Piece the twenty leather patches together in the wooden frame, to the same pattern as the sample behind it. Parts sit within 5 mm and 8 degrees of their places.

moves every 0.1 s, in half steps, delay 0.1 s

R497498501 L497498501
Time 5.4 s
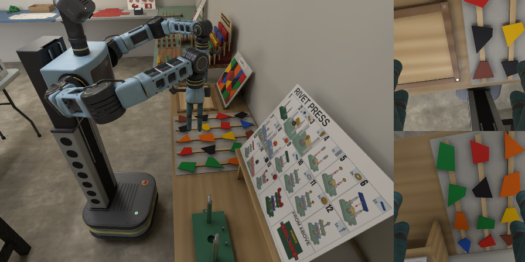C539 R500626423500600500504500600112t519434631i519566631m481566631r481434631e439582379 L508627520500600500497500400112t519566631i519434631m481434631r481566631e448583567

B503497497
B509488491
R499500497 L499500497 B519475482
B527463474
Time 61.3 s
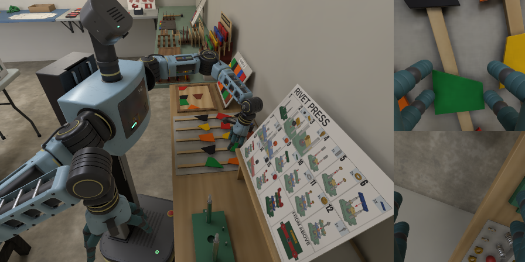C539 R458630312499600500586500550112t519434631i519566631m481566631r481434631e390609302 L544680446476597504515500599049t518533631i519467631m481466631r481534631e513605503

Lt500497500i500506499m500506499r500494499
L495500502t500496500i500503500m500501500r500499500
Li500504500m500506499r500494499
Li500504500m500507499r500493499
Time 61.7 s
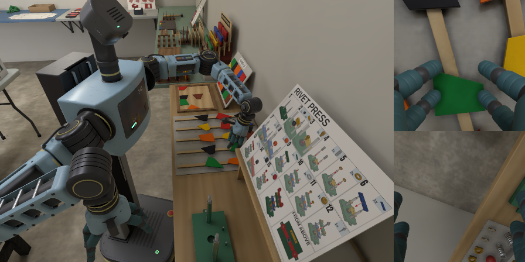C539 R458630312499600500586500550112t519434631i519566631m481566631r481434631e390609302 L544680446476597504515500599036t518526631i519475631m481471631r481529631e513605503

L497496503t500499499i500503499
L498484505
L495474515
L488470547
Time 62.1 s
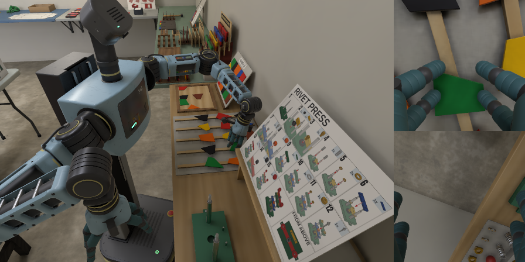C539 R458630311499600500586500550112t519434631i519566631m481566631r481434631e390609302 L544679446476597504515500599029t518524630i519478630m481471632r481528631e513605503

L478472584
L469480624500498500500
R498498504 L462488650500496500500
L458496665
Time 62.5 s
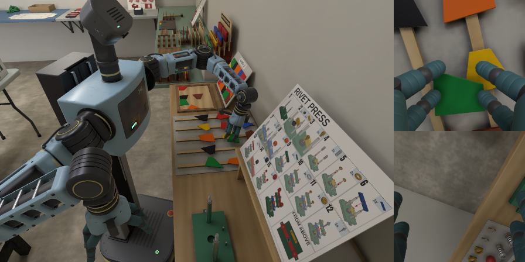C539 R458630311499600500586500550112t519434631i519566631m481566631r481434631e390609302 L541675457477597503514500599029t518524630i519478630m481471632r481528631e508602514

L458500669500496500500
L457500671502496501500
L455500670502496501500
L455500670502494501500
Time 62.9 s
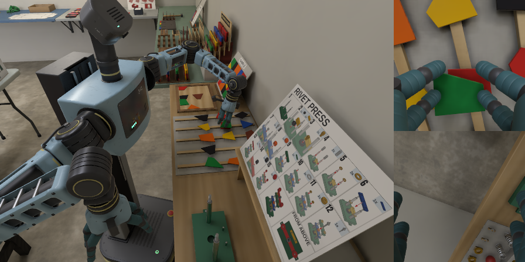C539 R458630312499600500586500550112t519434631i519566631m481566631r481434631e390609302 L534674487477597502512501599029t518524630i519478630m481471632r481528631e491603532

L455500670
L457500671502494501500
L457500671
L457500671502494501500
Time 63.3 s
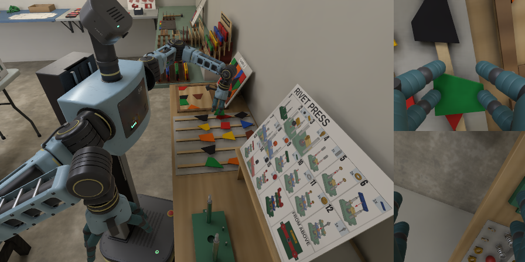C539 R458630312499600500586500550112t519434631i519566631m481566631r481434631e390609302 L527674514477597501509501600029t518524630i519478630m481471632r481528631e473604542

L457500671502494501500e424510514
L455500670504494502500e434510510
L455500670e449514506
L455500670502496501500
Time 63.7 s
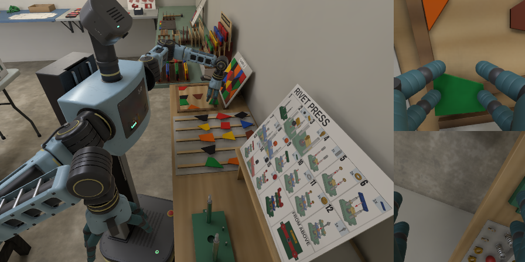C539 R458630312499600500586500550112t519434631i519566631m481566631r481434631e390609302 L520674542477597500505501600029t518524630i519478630m481471632r481528631e459605545

L457500671502496501500
L457500671502496501500
L458502669504496502500
L459506657
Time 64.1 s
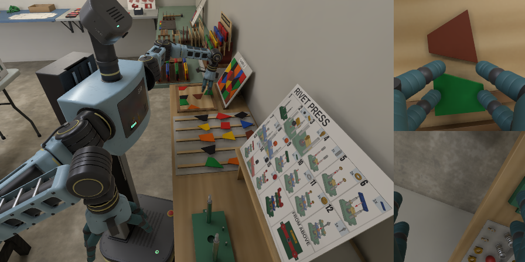C539 R458630312500600500586500550112t519434631i519566631m481566631r481434631e390609302 L513675570476597499503502600029t518524630i519478630m481471632r481528631e455606546

L463514637504498500500
L474520598
L486522562
L493516532
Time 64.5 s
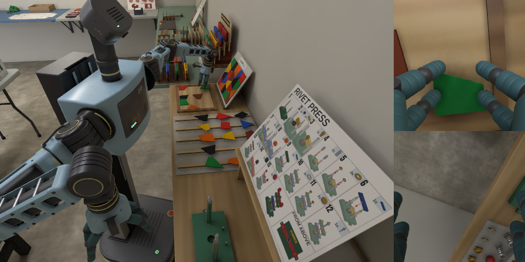C539 R458630312500600500586500550112t519434631i519566631m481566631r481434631e390609302 L508677590476597499502501600029t518524630i519478630m481471632r481528631e462605545

L496508514503500499500
hold
hold
hold
